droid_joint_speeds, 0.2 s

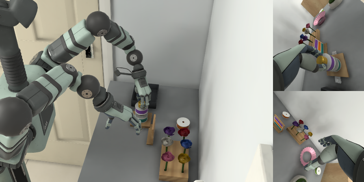R joints 161 27 65 124 66 -19 5, 411 -104 306, 0 0 -100, 100 0 0, 81, tips 13 -10 103, 18 89 104, 3 90 105, -11 90 102. L joints 134 0 -36 108 -65 -14 -61, 465 232 109, 0 0 -100, -47 88 0, 27, tips 13 -19 105, 20 -58 106, 5 -60 106, -8 -34 55. Torso joints 692. Base. Camera 483 -870 1112, -3 76 -65, 100 4 1

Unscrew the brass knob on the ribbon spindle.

[0.00, 0.00, 0.00, 0.00, 0.00, 0.00, 0.00, 0.00, 0.000, 0.000, 0.000, 0.000, 0.000, 0.000, 0.000, 0.000, 0.000, 0.000, 0.000, 0.000, 0.00, 0.00, 0.00, 0.00, 0.00, 0.00, 0.00, 0.87, 0.010, -0.112, -0.039, -0.009, 0.046, -0.014, 0.000, 0.050, -0.022, 0.000, 0.000, -0.010, 0.000, 0.000, 0.000, 0.00]
